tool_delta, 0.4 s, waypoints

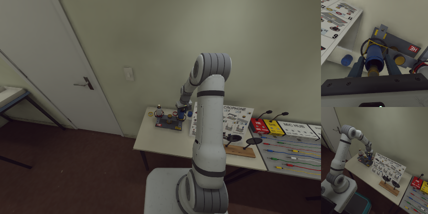R 175 675 584, 0 100 1, -96 0 -29, 50. Base. Camera 849, 0 72 69, 100 0 0

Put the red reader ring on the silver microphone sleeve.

R500500484500500500500 B500500500
